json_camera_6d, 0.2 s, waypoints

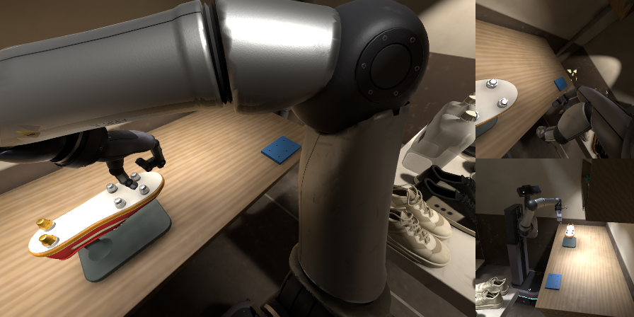R -166 27 322, 0 71 70, 54 -59 60, 29, tips 12 11 104, 13 68 105, 6 37 62, -8 33 55. Base. Head -36 44. Camera 509, 0 -71 -70
{"arm": {"position": [-0.166, 0.027, 0.322], "rotation": [-0.839, -0.380, 0.390, 0.545, -0.588, 0.598], "gripper": 0.029, "thumb": [0.012, 0.011, 0.104], "index": [0.013, 0.068, 0.105], "middle": [0.006, 0.037, 0.062], "ring": [-0.008, 0.033, 0.055]}, "base": [0.000, 0.000, 0.000], "head": [-0.630, 0.774]}

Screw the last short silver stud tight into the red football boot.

{"done": true}
